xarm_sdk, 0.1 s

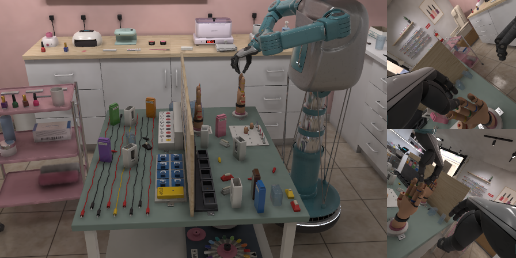R 385 -196 207, 28 36 -89, 84 36 41, 58, tips 15 10 124, 21 83 125, 4 83 125. L 407 -21 250, 9 3 -100, -100 2 -8, 10, tips 14 -35 123, 23 -59 125, 3 -60 126. Base. Camera 764 1960 921, -5 -89 -45, -100 5 0
right.set_servo_cartesian([385.2, -196.0, 207.3, 155.4, -11.7, 118.4])
right.set_gripper_position(517)
right.move_thumb(14.8, 10.0, 124.2)
right.move_index(21.2, 83.3, 125.5)
right.move_middle(3.6, 83.5, 125.2)
left.set_servo_cartesian([406.5, -21.0, 250.5, -175.2, 2.1, -91.1])
left.set_gripper_position(90)
left.move_thumb(14.3, -34.5, 123.1)
left.move_index(22.6, -59.2, 125.4)
left.move_middle(3.2, -60.1, 125.9)
base.move(0.0, 0.0, 0.0)

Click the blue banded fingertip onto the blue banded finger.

right.set_servo_cartesian([385.0, -195.8, 206.7, 155.4, -11.7, 118.4])
right.set_gripper_position(518)
right.move_thumb(14.8, 10.1, 124.2)
right.move_index(21.2, 83.1, 125.5)
right.move_middle(3.6, 82.8, 125.2)
left.set_servo_cartesian([401.3, 12.2, 269.0, -175.5, 2.1, -91.1])
left.set_gripper_position(222)
left.move_thumb(15.2, -26.6, 124.2)
left.move_index(21.5, -66.5, 125.4)
left.move_middle(3.7, -67.4, 125.4)
base.move(-0.1, 0.0, 0.0)
